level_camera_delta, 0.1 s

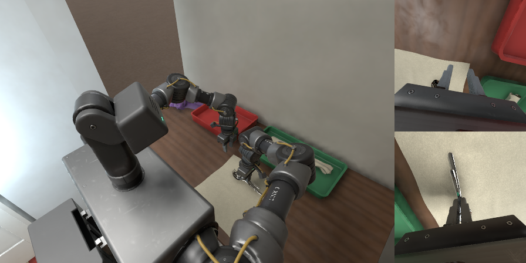R 166 885 581, 2 100 3, -73 4 -69, 5. L 90 846 756, 2 100 2, 73 -3 68, 34. Base. Camera 1755, -6 68 73, 100 9 0

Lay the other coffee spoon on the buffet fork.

R499503500500500500499 B500500500
